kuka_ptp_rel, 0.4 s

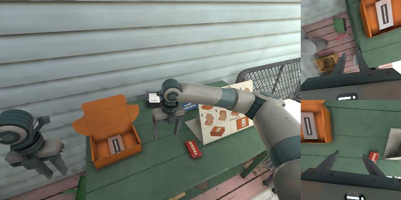R joints 75 42 -76 120 82 -98 73, 517 -184 131, 1 1 -100, 6 -100 -1, 97. L joints 107 57 -117 135 88 -75 77, 435 274 138, 0 0 -100, 0 -100 0, 40. Torso joints 712. Base. Camera 140 -19 651, 78 -18 -60, -22 -97 0

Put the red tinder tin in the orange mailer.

R: PTP_REL {A1 -4.37, A2 14.58, A3 1.24, A4 2.42, A5 -1.33, A6 4.79, A7 -8.91}
L: PTP_REL {A1 -0.01, A2 -0.03, A3 0.00, A4 -0.07, A5 0.03, A6 0.01, A7 -0.05}
